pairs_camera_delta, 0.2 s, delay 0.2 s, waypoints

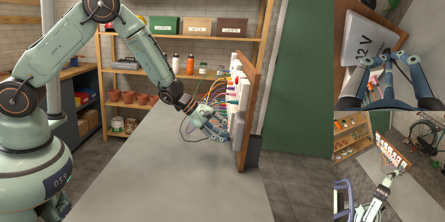R 210 90 809, 77 64 6, -60 69 40, 4, tips 0 -5 145, 12 5 147, -11 5 146. Base. Camera 477, 3 -93 -36

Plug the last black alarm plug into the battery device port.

position x=+4 y=+0 z=-1 grip=-4 thumb thumb_x=+0 thumb_y=+1 thumb_z=+0 index index_x=-14 index_y=-3 index_z=-7 middle middle_x=+15 middle_y=-3 middle_z=-7
